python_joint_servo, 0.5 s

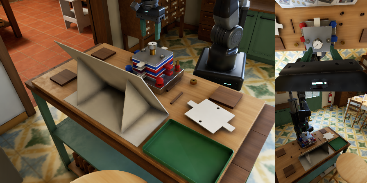R joints 33 17 81 0 82 -19, 383 -290 231, 0 0 -100, -25 -97 0, 60. Torso joints 328. Base. Camera 1228 34 645, -71 -34 -62, -39 92 -6
arm.servo_j([0.579, 0.298, 1.410, -0.004, 1.431, -0.329])
arm.gripper.move(0.060)
torso.move(0.328)
base.move(0.000, 0.000, 0.000)

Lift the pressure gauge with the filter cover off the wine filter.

arm.servo_j([0.545, 0.329, 1.490, -0.001, 1.321, -0.248])
arm.gripper.move(0.043)
